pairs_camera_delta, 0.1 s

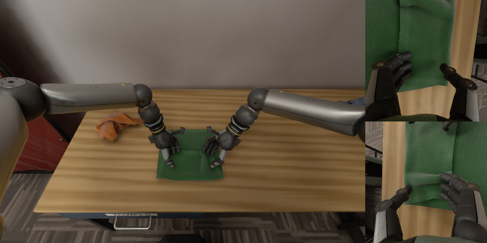R 118 154 688, -48 76 43, -8 -53 85, 59, tips 0 -39 145, 23 38 147, 0 38 147, -23 37 147. L -42 153 693, 33 81 49, -6 53 -85, 60, tips 0 39 145, 23 -37 146, 0 -38 146, -23 -38 146. Base. Head 0 49. Camera 1444, 0 -66 -75

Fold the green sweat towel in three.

R: position x=+5 y=+1 z=+1 rotation rx=-0.1 ry=+0.1 rz=+0.0 grip=+1 thumb thumb_x=+0 thumb_y=+0 thumb_z=+0 index index_x=+0 index_y=+0 index_z=+0 middle middle_x=+0 middle_y=+0 middle_z=+0 ring ring_x=+0 ring_y=+0 ring_z=+0 | L: position x=-8 y=+2 z=-1 rotation rx=-0.1 ry=-0.1 rz=+0.0 grip=-1 thumb thumb_x=+0 thumb_y=+0 thumb_z=+0 index index_x=+0 index_y=+0 index_z=+0 middle middle_x=+0 middle_y=+1 middle_z=+0 ring ring_x=+0 ring_y=+1 ring_z=+0 | base forward=+0 left=+0 turn_left=+0.0 | head pan=+0.0 tilt=+0.1
